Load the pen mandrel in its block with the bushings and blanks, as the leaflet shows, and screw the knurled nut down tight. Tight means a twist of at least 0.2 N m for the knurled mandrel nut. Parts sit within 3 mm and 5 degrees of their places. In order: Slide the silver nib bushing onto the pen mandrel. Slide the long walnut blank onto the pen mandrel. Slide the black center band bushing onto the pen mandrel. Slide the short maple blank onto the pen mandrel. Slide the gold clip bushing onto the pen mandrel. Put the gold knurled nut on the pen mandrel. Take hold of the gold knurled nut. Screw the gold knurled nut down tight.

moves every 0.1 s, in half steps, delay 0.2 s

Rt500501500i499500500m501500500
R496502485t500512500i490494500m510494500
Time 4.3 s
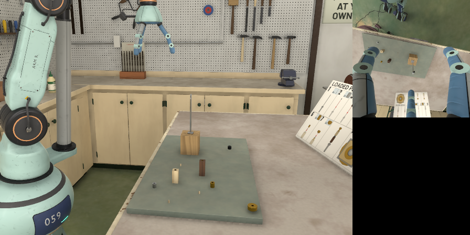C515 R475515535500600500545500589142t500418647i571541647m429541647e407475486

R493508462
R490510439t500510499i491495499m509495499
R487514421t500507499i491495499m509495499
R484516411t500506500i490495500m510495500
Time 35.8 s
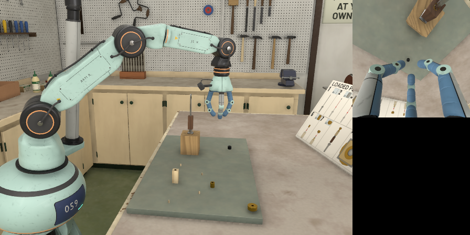C515 R544580545499600501505499600031t500477647i521512647m480512646e463511516

R533570507
R518554504
R508540501
R503524500
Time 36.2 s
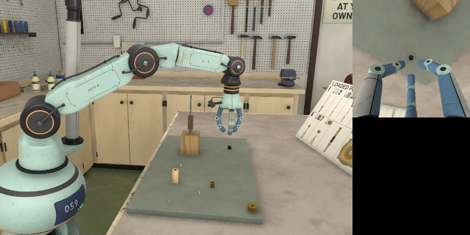C515 R552594546499600500505500600031t500477647i521512647m480512646e470522518

R500512500499500498500
hold
hold
hold
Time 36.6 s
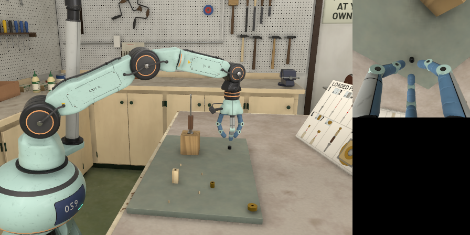C515 R552599546500600500505500600031t500477647i521512647m480512646e471525519

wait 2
R500516500t500503499i496498498m502499499
R500530503t500506498i492495497m507496498
R500536503t500502500i497498499m502499500
R501534502t500503499i495497498m505497498
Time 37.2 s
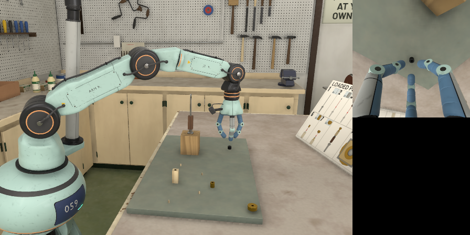C515 R552600546500600500505500600030t500477647i520512647m480511646e471525519

R500530500t500498501i503502501m498501501
R500524500i503502502
R500514500m497502502
R501506502
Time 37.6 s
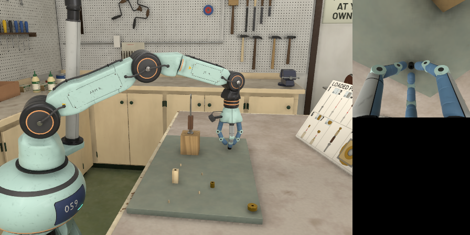C515 R552608547500600500505500600022t500480646i516509645m484509645e472528519

hold
R500500500
hold
hold
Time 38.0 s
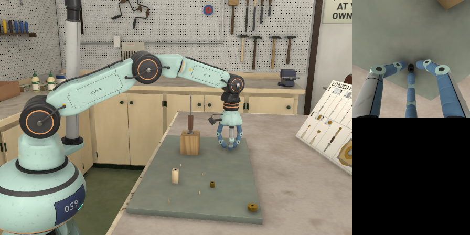C515 R552610547500600500505500600026t500479646i519511647m482511647e472528519

Rt500505500i495497500m504497500
hold
Ri495497500m505497500
Rt500505500i494497499m505497499
Ri495497500m505498500
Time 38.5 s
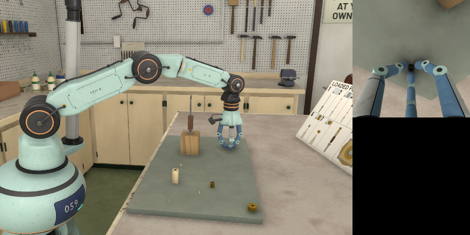C515 R552610547500600500505500600017t500484646i514508647m485508647e472528519

Rt500505500i495497500m505498500
Rt500501499i497498498m502499499
Rt500504497i493496495m506496496
Rt500505497m507496495
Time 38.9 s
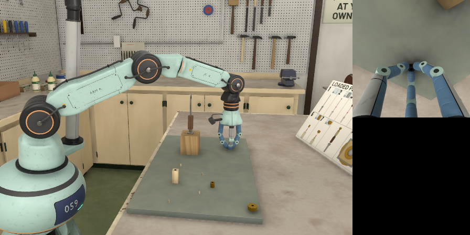C515 R552609547500600500505500600011t500486647i512507648m488507648e472528519

hold
hold
R500484500
R500466500m506497497
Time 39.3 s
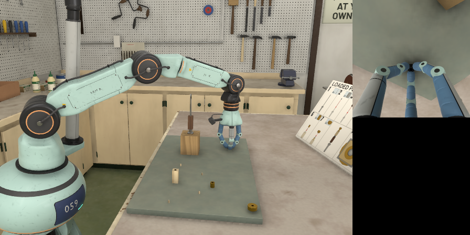C515 R552610547500600500505500600010t500486646i511506646m489506646e472528519

R494446499500498500500
R490432497500492500500
R479418496498488501500
R468412495498484501500
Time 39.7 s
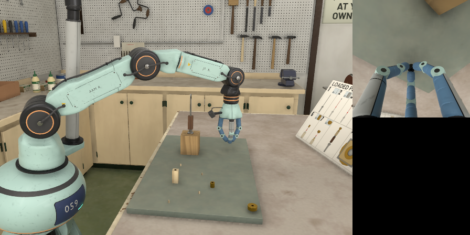C515 R552601547501600500503500600010t500486646i511506646m489506646e471525519

R462406494500482503500
R458402492500482503500
R453406492498484501500
R447410491498484501500
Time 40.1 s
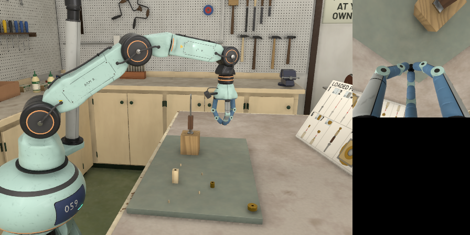C515 R545581546500600500491500600010t500486646i511506646m489506646e464513517

R440416489500482503500
R435420488500482503500
R429428487498484501500
R429434487498484501500
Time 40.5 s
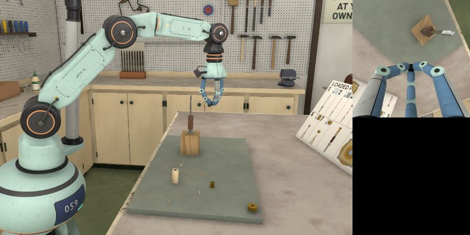C515 R530559543500600499476501597010t500486646i511506646m489506646e450495512

R435442488500482503500
R446456489500484503500
R461480493498490501500
R476500496498496501500
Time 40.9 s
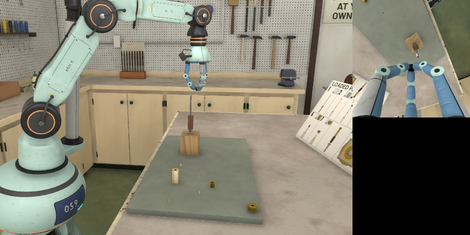C515 R517548541500600499465501594010t500486646i511506646m489506646e439486509

R489506499
R497504500
hold
hold
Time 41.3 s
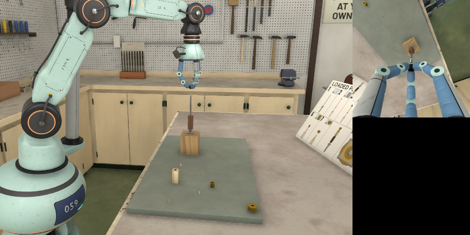C515 R513547540499600498463502593010t500486646i511506646m489506646e433483507

hold
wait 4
R500508500
R499516498
R499520498
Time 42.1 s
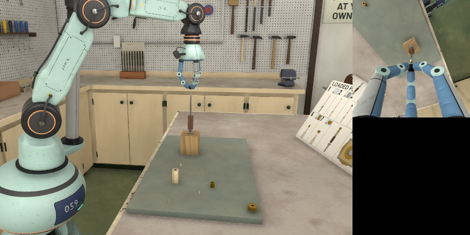C515 R513548540499600498463502593010t500486646i511506646m489506646e433483507

R500518500
R500516500
R500512500
hold
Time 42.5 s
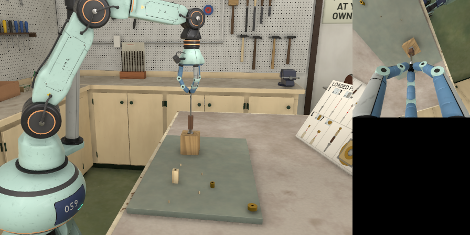C515 R512551540499600498463502593010t500486646i511506646m489506646e433483507

hold
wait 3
R500508500
R500516500
R500518500
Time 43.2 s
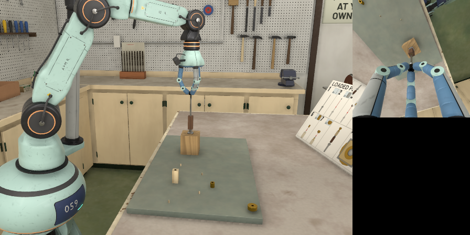C515 R512553540499600498463502593010t500486646i511506646m489506646e434483507

R500516500
R500514500
R500510500
R500506500
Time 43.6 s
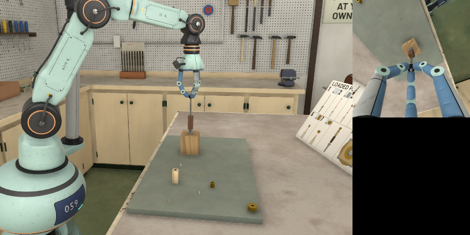C515 R512556540499600498463502593010t500486646i511506646m489506646e434483507

hold
hold
hold
hold
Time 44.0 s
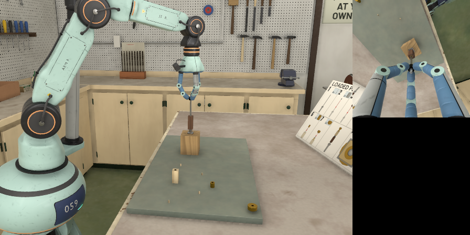C515 R512558540499600498463502593010t500486646i511506646m489506646e434483507

R500514500
R500530500
R500540500m506498497
R500544500
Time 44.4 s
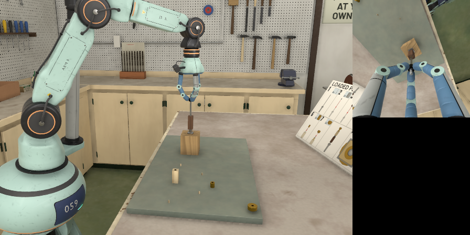C515 R512561540499600498463502593010t500486646i511506646m489506646e435484507

R500544500
R500538500
R500528500
R500520500
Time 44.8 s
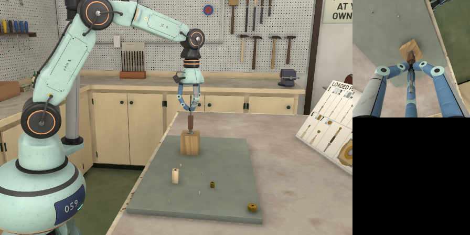C515 R512570540499600498463502593010t500487646i511506646m489507646e436485508

hold
R500502500
hold
hold
